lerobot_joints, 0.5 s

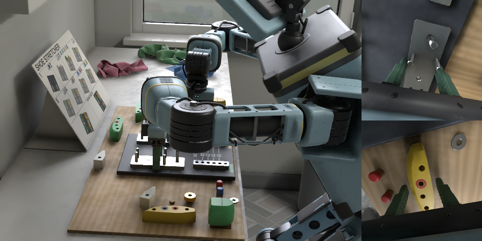R joints 121 54 -93 133 87 -88 -12, 387 -210 29, 0 0 -100, 100 1 0, 56. L joints 126 26 -96 104 -89 85 -102, 486 77 38, 1 0 -100, 0 100 0, 56. Torso joints 325. Base. Camera 379 1466 757, 3 -92 -39, -100 -5 3
{"right_j1.pos": 121.2, "right_j2.pos": 54.3, "right_j3.pos": -92.7, "right_j4.pos": 132.7, "right_j5.pos": 86.8, "right_j6.pos": -87.8, "right_j7.pos": -11.8, "right_grip.pos": 51, "left_j1.pos": 126.2, "left_j2.pos": 25.7, "left_j3.pos": -96.3, "left_j4.pos": 103.9, "left_j5.pos": -88.7, "left_j6.pos": 84.5, "left_j7.pos": -101.8, "left_grip.pos": 51, "t1.pos": 324.9, "forward.pos": 0.0, "left.pos": 0.0, "turn_left.pos": 0.0}

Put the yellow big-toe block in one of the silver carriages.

{"right_j1.pos": 121.2, "right_j2.pos": 54.3, "right_j3.pos": -92.7, "right_j4.pos": 132.7, "right_j5.pos": 86.8, "right_j6.pos": -87.8, "right_j7.pos": -11.8, "right_grip.pos": 27, "left_j1.pos": 126.0, "left_j2.pos": 25.6, "left_j3.pos": -96.3, "left_j4.pos": 103.4, "left_j5.pos": -88.3, "left_j6.pos": 84.7, "left_j7.pos": -102.6, "left_grip.pos": 60, "t1.pos": 324.8, "forward.pos": 0.0, "left.pos": 0.0, "turn_left.pos": 0.0}
